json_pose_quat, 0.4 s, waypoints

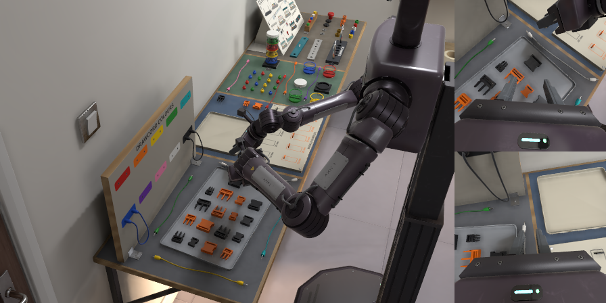R 557 -119 64, 62 -6 -79, -9 -100 0, 24. L 479 54 87, 32 -48 -82, -83 -56 0, 56. Base. Camera 83 1332 1276, 26 -74 -63, -95 -33 0
{"right": {"position": [0.557, -0.119, 0.064], "rotation": [0.014, 0.944, -0.045, 0.327], "gripper": 0.024}, "left": {"position": [0.479, 0.054, 0.087], "rotation": [0.143, 0.841, -0.449, 0.267], "gripper": 0.056}, "base": [0.000, 0.000, 0.000]}

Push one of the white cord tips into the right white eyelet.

{"right": {"position": [0.563, -0.116, 0.056], "rotation": [0.015, 0.947, -0.050, 0.317], "gripper": 0.021}, "left": {"position": [0.479, 0.053, 0.087]}}
